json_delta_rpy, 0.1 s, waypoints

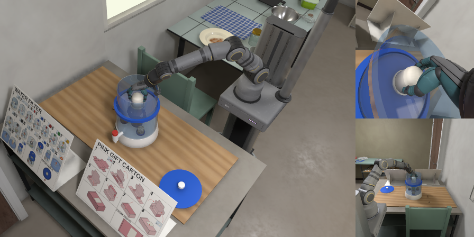R 542 -342 247, 0 0 -100, 50 -87 0, 49, tips 14 10 104, 20 72 105, 4 72 105. Base. Camera 1317 350 1317, -57 -34 -75, -61 78 11

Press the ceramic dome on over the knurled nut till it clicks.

{"arm": {"position": {"x": -1.0, "y": 0.7, "z": -12.6}, "rotation": {"roll": 0.6, "pitch": 0.3, "yaw": -0.5}, "grip": 0.44, "thumb": {"thumb_x": 4.4, "thumb_y": 45.5, "thumb_z": -17.9}, "index": {"index_x": -1.8, "index_y": -24.6, "index_z": -4.5}, "middle": {"middle_x": 0.1, "middle_y": -24.5, "middle_z": -6.8}}, "base": {"forward": 0.7, "left": 0.0, "turn_left": 0.0}}
